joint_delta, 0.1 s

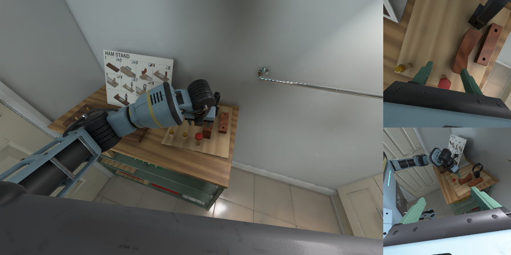R joints 33 57 43 130 -56 91 -14, 329 -319 370, 36 82 -45, 90 -43 -6, 110. L joints 93 12 -72 89 -130 96 67, 560 16 103, 32 1 -95, -2 -100 -1, 68. Torso joints 425. Base. Camera 181 8 529, 64 7 -77, 11 -99 0

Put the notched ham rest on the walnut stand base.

L503467487480493473467500 B500500500
